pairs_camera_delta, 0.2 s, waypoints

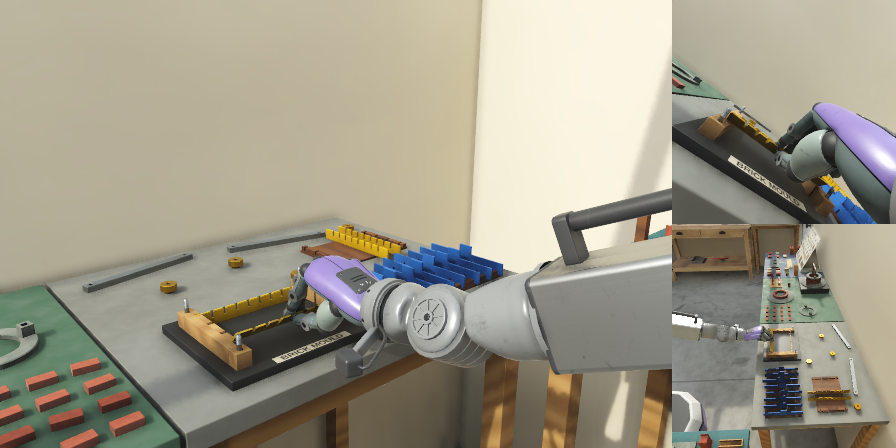R -45 113 703, -44 54 72, -46 -82 33, 0, tips 14 46 120, 23 57 122, 6 58 123, -7 29 64, -17 31 56. Base. Camera 337, -1 -96 -27

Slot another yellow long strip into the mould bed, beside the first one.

position x=+0 y=-15 z=-4 rotation rx=-0.2 ry=+0.1 rz=-0.2 grip=+1 thumb thumb_x=+7 thumb_y=+33 thumb_z=-23 index index_x=-4 index_y=-26 index_z=-12 middle middle_x=-2 middle_y=-27 middle_z=-17 ring ring_x=+0 ring_y=+0 ring_z=-1 little little_x=+1 little_y=+0 little_z=+1 | base forward=+0 left=+0 turn_left=+0.0
